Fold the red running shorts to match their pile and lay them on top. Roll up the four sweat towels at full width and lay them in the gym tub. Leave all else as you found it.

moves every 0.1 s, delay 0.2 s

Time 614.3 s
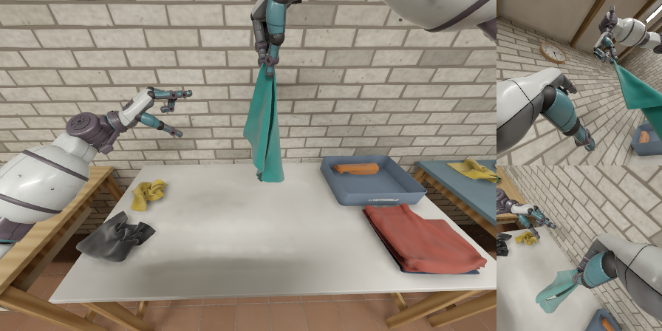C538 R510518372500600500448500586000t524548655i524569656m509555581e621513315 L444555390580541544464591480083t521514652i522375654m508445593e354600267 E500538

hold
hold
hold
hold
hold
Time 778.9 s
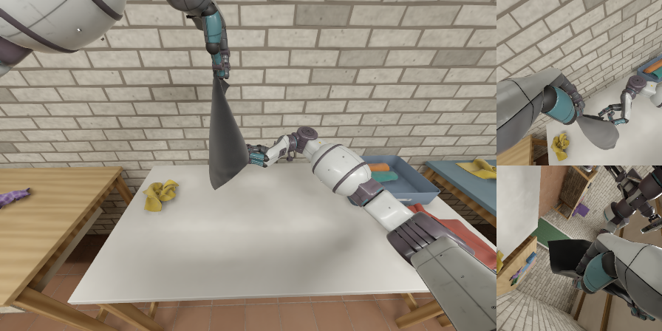C538 R492589389402495521479500402003t522542653i524575655m509554593e607603310 L480522376514599500494501400000t522443649i530432653m506433653e376521311 E500538

Rt500501500i500499500m500500501
Rt500506498i500495498m500500497
Ri500495498m500499496
Rm500500496
Rm500500496
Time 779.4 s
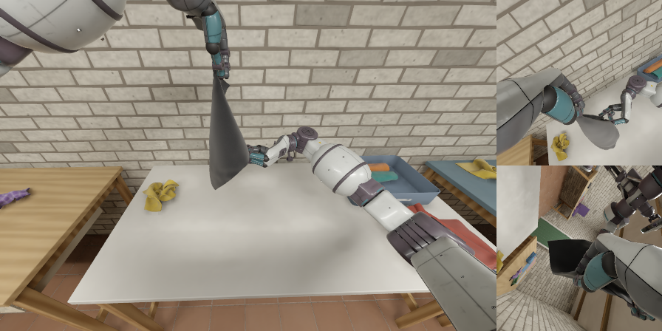C538 R492589389402495521479500402000t522547652i524570654m509555591e607603310 L480522376514599500494501400000t522443649i530432653m506433653e376521311 E500538

Rm500500496
Rm500500496
Rm500500496
Rm500500496
Rm500501497
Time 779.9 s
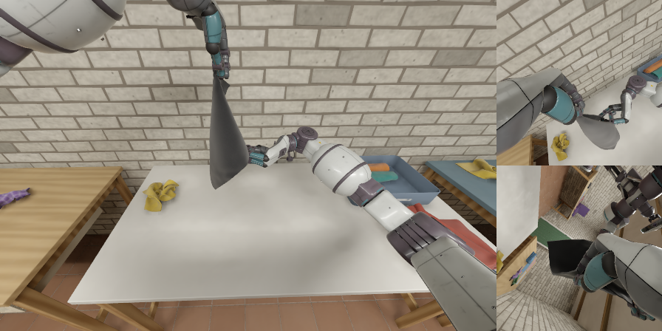C538 R492589389402495521479500402000t522547652i525569654m509555585e607603310 L480522376514599500494501400000t522443649i530432653m506433653e376521311 E500538

hold
hold
hold
hold
hold
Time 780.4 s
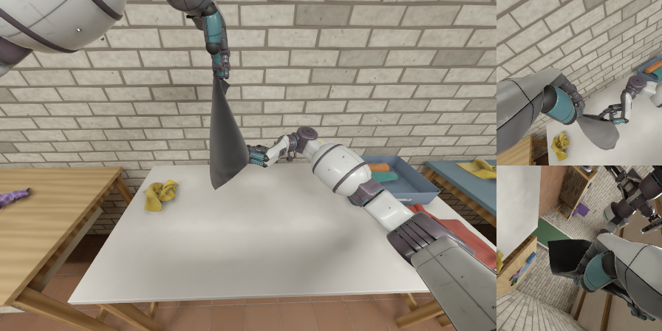C538 R492589389402495521479500402000t522547652i525569654m509556581e607603310 L480522376514599500494501400000t522443649i531432653m506433653e376521311 E500538

R507492500503501498500 L497502497501501498500
R514485500506502497500 L494504494501502496500
R516480500507503496500 L492505493501502495500
R514480500507502495500 L493506493500502494500
R513479501508502495500 L493506494500502494500
R512479501509503495500 L493506496501502495500e485508488
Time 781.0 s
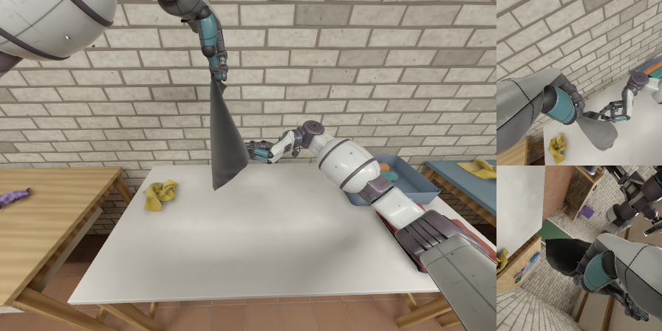C538 R497584389403497524476507403000t522547652i525569654m509556581e612600309 L478523374518598501492502400000t522443649i531432653m506433653e372525308 E500538

R511478500511503494500 L494507497501502495500
R511477498512502494500 L495506495501502495500
R510477497513502493500 L494507495500502495500
R510476498513503493500 L494507497500502495500
R510475499514503493500 L494507498501502495500
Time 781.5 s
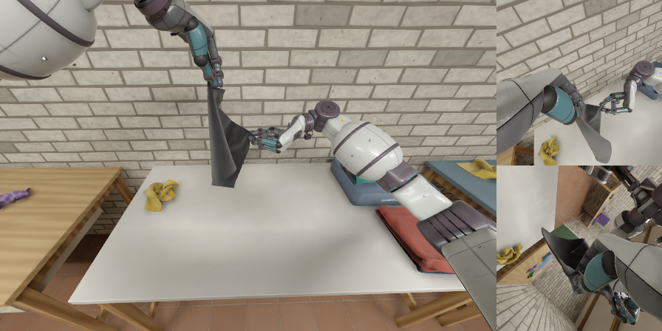C538 R503572390404502528473528408000t522547652i525570654m509556581e620591309 L475527372528596502489505401000t522443649i531432653m506433653e364531302 E500538

R509476499515502492500 L495508498501502494500
R508476498515502491500 L494508498501502494500
R508477498515502491500 L494508497502502495500
R507478498515501492500 L495508497502502495500m500506497
R506478498515500492500 L496508498501502495500
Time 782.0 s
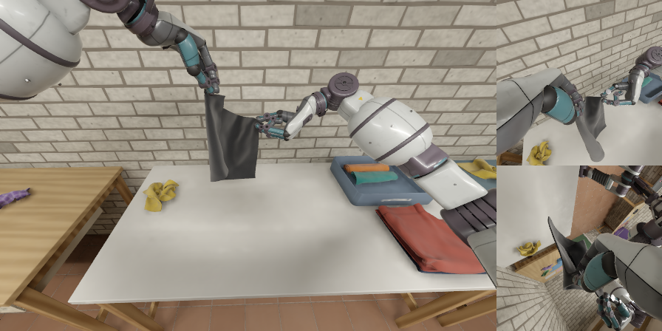C538 R508560389406506534475555420000t522547652i525570654m509556581e627579308 L473531370537593502486508401000t522443649i531432653m506433653e358537296 E500538

R505481498515500492500 L495508499501502495500
R506482498515500491500 L495509499502502495500
R506482497515499491500 L495509498502502495500
R505481497515499491500 L495509498502502495500
R504483497515499491500 L496509498502502495500
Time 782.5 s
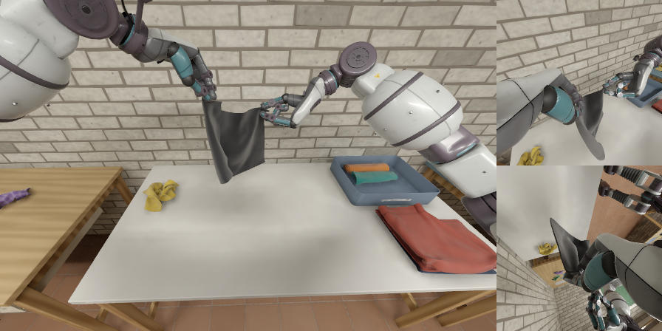C538 R512549388407510537485579440000t522547652i525570654m509556581e631569308 L471535369545589504483513402000t522443649i530432653m506434653e352544290 E500538

R505483497515499492500 L496509499502502494500
R504484497515499492500 L496509499502502494500
R504484497515499491500 L496510499502502495500
R503485496515498491500 L496509499502502495500
R502486496515498491500 L496510500503502495500
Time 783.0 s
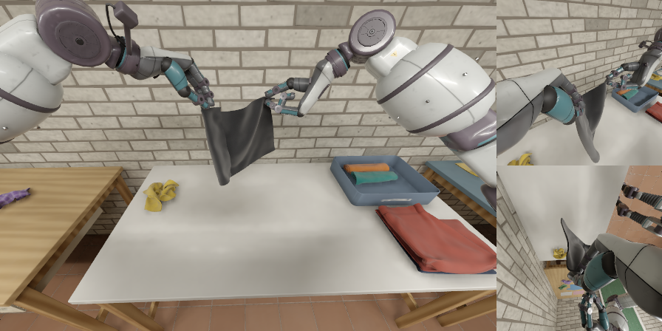C538 R514540386408513538499594466000t522547652i525570654m509556581e634561308 L469540369554584506481519404000t522443649i530432653m506434653e347550282 E500538

R501487497515498491500 L496510500503501495500
R500486497515497490500 L496510500503501495500
R500487497515497490500 L496510500503501495500
R500487496515496491500 L497511500503501495500
R501489496515496491500 L497512500503501495500
